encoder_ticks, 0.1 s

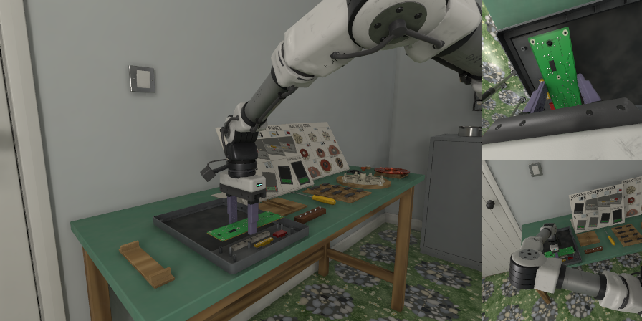R joints -49 109 115 101 74 62 -108, 749 36 50, 1 -1 -100, 89 -45 1, 57. Torso joints 607. Base. Camera 529 595 299, 36 -92 -16, -93 -37 -2
1492,3286,3358,3198,2895,2758,823,57,607,0,0,2048

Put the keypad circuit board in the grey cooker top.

1459,3289,3355,3246,2914,2752,803,47,607,0,0,2048
